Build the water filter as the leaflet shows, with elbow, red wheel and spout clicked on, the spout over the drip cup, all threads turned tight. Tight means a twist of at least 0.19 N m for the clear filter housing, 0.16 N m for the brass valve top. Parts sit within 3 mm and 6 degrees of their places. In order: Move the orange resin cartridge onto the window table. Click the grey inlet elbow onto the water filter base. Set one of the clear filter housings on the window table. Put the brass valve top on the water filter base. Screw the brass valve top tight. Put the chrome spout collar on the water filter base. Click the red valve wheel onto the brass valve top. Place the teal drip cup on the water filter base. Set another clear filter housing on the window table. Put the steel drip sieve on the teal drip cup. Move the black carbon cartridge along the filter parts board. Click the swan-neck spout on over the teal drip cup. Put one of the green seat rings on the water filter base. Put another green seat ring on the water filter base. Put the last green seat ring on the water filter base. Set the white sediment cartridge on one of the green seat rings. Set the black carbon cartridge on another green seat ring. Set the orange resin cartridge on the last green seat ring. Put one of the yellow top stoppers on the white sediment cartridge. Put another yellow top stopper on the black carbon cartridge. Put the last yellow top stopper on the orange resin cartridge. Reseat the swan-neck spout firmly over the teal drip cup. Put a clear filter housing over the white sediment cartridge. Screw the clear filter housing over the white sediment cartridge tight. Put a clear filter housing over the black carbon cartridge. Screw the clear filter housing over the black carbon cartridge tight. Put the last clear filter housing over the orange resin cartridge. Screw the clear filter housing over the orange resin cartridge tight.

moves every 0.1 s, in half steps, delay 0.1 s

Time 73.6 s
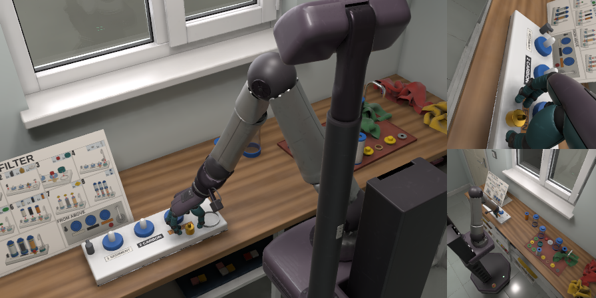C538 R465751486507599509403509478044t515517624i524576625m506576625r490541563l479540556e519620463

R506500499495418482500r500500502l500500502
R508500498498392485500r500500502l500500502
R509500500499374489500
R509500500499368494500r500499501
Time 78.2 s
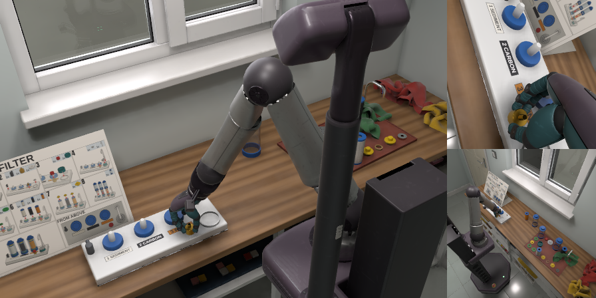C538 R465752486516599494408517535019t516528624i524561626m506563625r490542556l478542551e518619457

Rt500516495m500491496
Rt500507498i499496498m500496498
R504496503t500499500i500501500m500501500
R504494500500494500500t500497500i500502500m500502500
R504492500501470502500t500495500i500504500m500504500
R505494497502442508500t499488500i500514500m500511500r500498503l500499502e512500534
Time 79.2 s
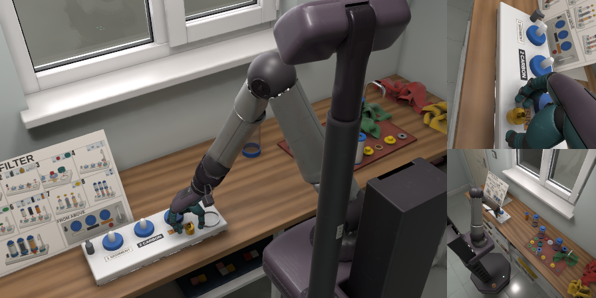C538 R465751486510600500401510493044t515518624i524578625m506577625r490541560l478541554e520620464

R506498499492368511500r500500504l501499503e461544549
R509500500495366503500
R509500500497366499500r500500502l500500502
R509500500499368498500e444552520
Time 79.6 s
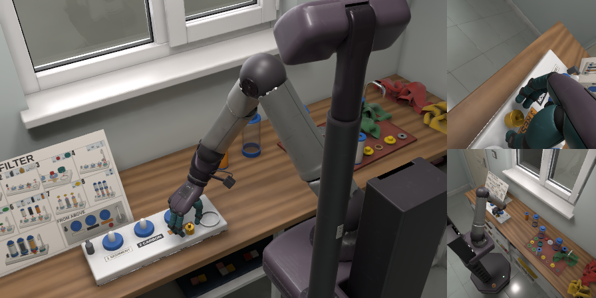C538 R465751486500600501433500426043t515517624i523576625m506576625r490540565l479539558e515626473

R507500501499366498500l500500501e440552508
R505500502499368498500
R504500503499384498500
R504500503501408497500
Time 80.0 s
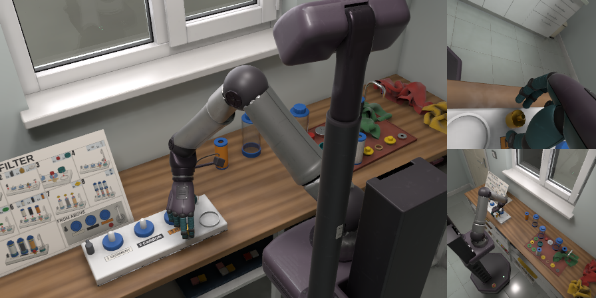C538 R466751486499600500505500400043t515517624i523576625m506576625r490540566l479539559e506634475

R503498501501440497500
hold
R502498499
hold
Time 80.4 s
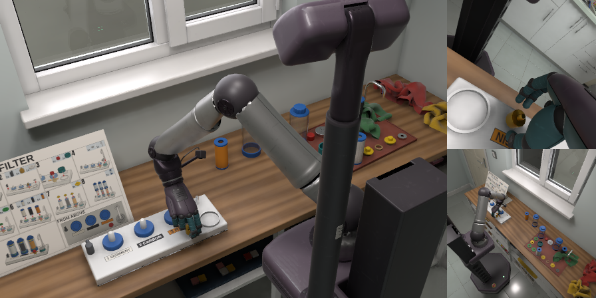C538 R466751486500600500546500411043t515517624i523576625m506576625r490540566l479539559e501638474

hold
R503500498t500505500i500496500m500495500
R503502498
Ri500496500m500495500
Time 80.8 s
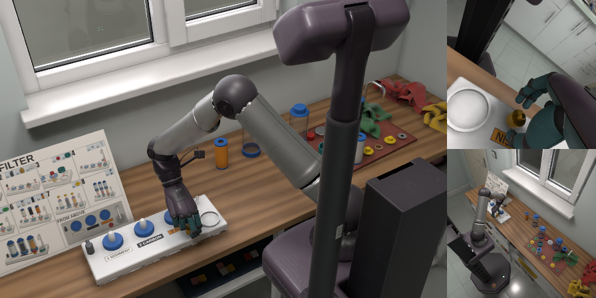C538 R466751486501600500546500411039t515520624i523574625m506573626r490540566l479539559e501638474

R502502499t500504500i500496500m500495500
R503502501i500496500m500495500
R503502501t500503500i500496500m500495500
R503502501t500503500i500496500m500495500
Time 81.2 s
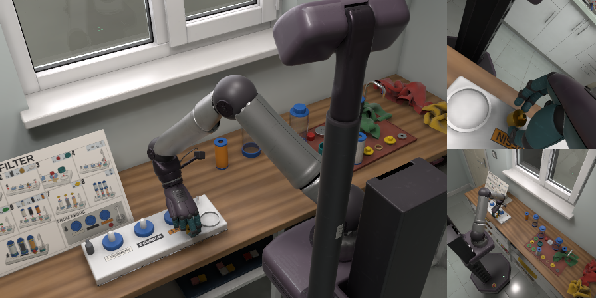C538 R466752486501600500546500411029t516524624i523569625m506567626r490540566l479539559e501638474

R502502499501504502500t499504500i500496500m500495500e495502496
R502502499501528502500i500496500m500494500e504496500
R502500499500558500500t500501500i500496500m500499499
R502498499500594500500t500499500i500496500m500500499
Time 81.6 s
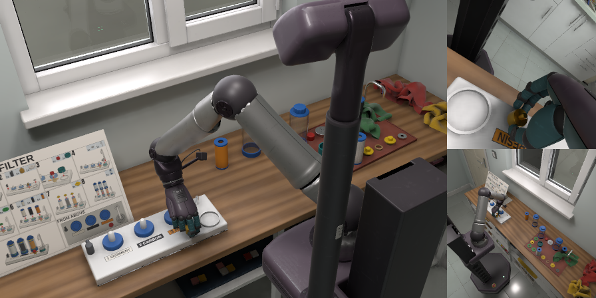C538 R466752486500600500538500408023t515526624i523565625m506563626r490540566l479539559e501638474

R502498499500618500500i500496500e544464510
R502498499501632502500i500498500
R502498499501638502500t501508498i500497499m500495498r500500499e554450490
R503498501501638502500t501516496i499494498m500492497r500500497l501501498
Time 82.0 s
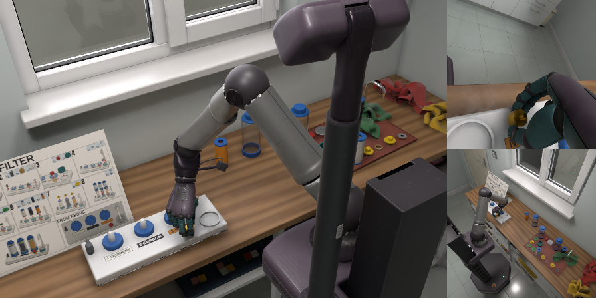C538 R465752486501600500471500404022t515525624i524562626m506564625r490540566l479539559e508633476

R501498502499638503500t502521494i499492497m499490496
R501496502499628503500r500500497l501501497e550456474
R501496502500618500500i499492497m499490496r500500497
R501496502500608500500l500500498
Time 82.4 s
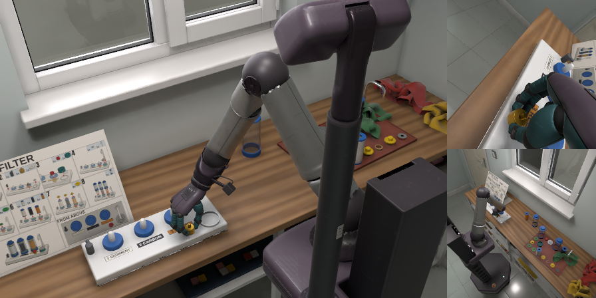C538 R465752486500600499411499454018t516529624i524560625m506562625r490540563l479540556e517625473

R503496501500600500500r500500497l500500498e512476452
R504498500502594499500t500519494l500500498e485484419
R506498499502588499500e466492393
R507496501502582499500r500501497l500501498e457500378
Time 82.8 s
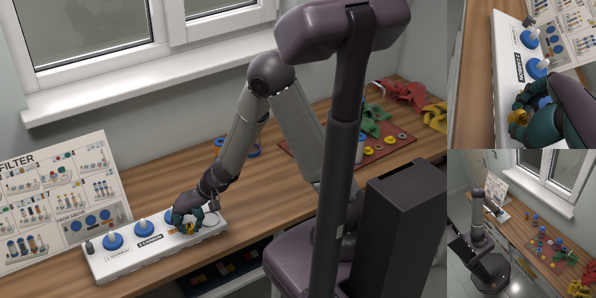C538 R465753486500600499401500511017t516529624i524560625m506562625r490540560l479540554e519621465

R505496502500566500500
R505496502501542502500
Ri498491497r500501498l500501499
hold
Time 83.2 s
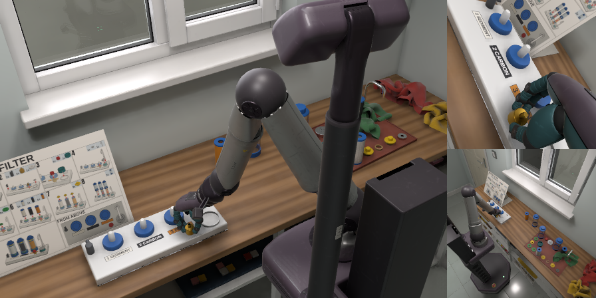C538 R465752486500600499411500545017t515530624i524561625m506563625r490541557l479541552e514621448

R503496501
Rt501517495r499501499l500501499
Rt501514496i498492497m500490496e499500494
Rt500506499i499497499m500496499r500501500
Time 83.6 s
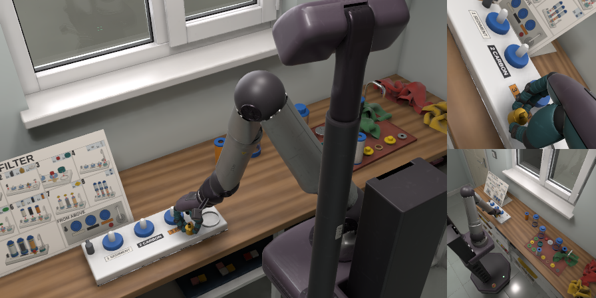C538 R465752486500600500411500546018t515530624i524561625m506563625r490542556l478542551e513621446

R503494501t500499500i500501500m500501500r501499500l500499501e499500489
Rt500497500i500503500m500503500e499500489
R503494501500498500500t500496500i500504500m500504500
R503494501500476500500t499488500i500512500m500511500r500498502l500500501
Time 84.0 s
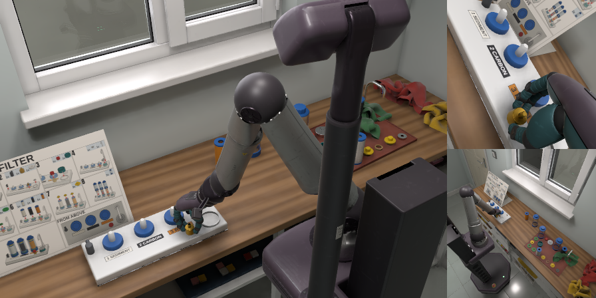C538 R465752486500600500411500546023t516527624i524565625m506566626r491542556l478541552e513621445

R500492500500448500500t500491500i500513499r499499506l501497503
R500494500500422500500t500494500i500510500r499499505l501498505e524496583
R500494500500406500500i500503500m500502499l501499503
R503498498498394501500i500499500r500501504l500500502
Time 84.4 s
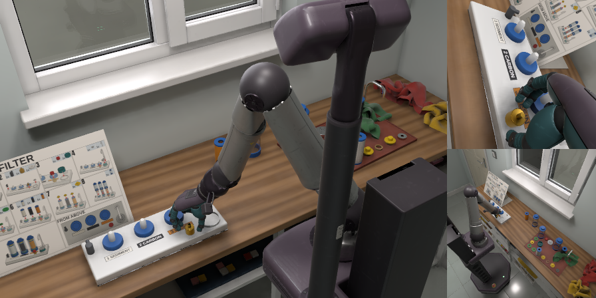C538 R465751486500600501401500517044t515518624i524577625m506576626r490540561l478539555e515620453

R505500497497382499500i500498500r500500504l500500502
R508500498497372499500r500501503
R508500498499364498500r500500502
R511500499499362498500l501500502e451550539
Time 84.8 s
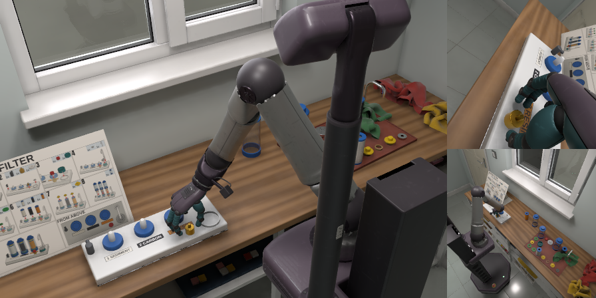C538 R465751486499600501419500441043t515518624i524576625m506576625r490541565l478539558e513625466

R509500500499362498500e445554529
R507500501498362497500e442554519
R507500501498362497500
R505500502499368498500e449548499
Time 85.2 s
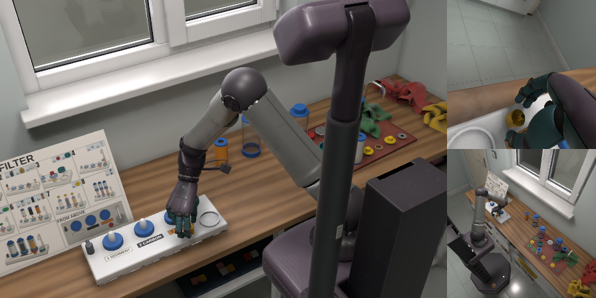C538 R465751486500600500488500401043t515518624i524576625m506576625r490540566l479539559e504633470

R505500502499388498500
R503500501499416498500
R502498499499450498500
hold
